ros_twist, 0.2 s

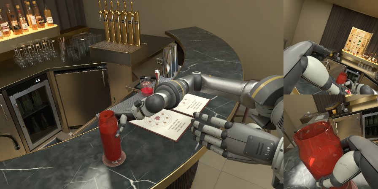R 644 -297 1246, 67 48 -56, 58 -81 0, 68, tips 13 2 105, 17 84 106, 3 81 106, -11 78 103, -24 79 90. L 426 72 1514, 3 -95 -32, -94 8 -32, 81, tips 13 10 103, 18 -89 104, 3 -89 105, -11 -90 102, -24 -88 86. Camera 638 391 1786, -16 -85 -50, -98 20 -5

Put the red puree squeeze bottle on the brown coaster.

right_twist: {linear: {x: -0.008, y: -0.005, z: -0.014}, angular: {x: 0.00, y: 0.00, z: 0.00}}
right_gripper: {position: 0.052}
right_thumb: {thumb_x: 0.000, thumb_y: 0.000, thumb_z: 0.000}
right_index: {index_x: 0.000, index_y: 0.000, index_z: 0.000}
right_middle: {middle_x: 0.000, middle_y: 0.000, middle_z: 0.000}
right_ring: {ring_x: 0.000, ring_y: 0.000, ring_z: 0.000}
right_little: {little_x: 0.000, little_y: 0.000, little_z: 0.000}
left_twist: {linear: {x: 0.000, y: 0.000, z: 0.000}, angular: {x: 0.00, y: 0.00, z: 0.00}}
left_gripper: {position: 0.081}
left_thumb: {thumb_x: 0.000, thumb_y: 0.000, thumb_z: 0.000}
left_index: {index_x: 0.000, index_y: 0.000, index_z: 0.000}
left_middle: {middle_x: 0.000, middle_y: 0.000, middle_z: 0.000}
left_ring: {ring_x: 0.000, ring_y: 0.000, ring_z: 0.000}
left_little: {little_x: 0.000, little_y: 0.000, little_z: 0.000}
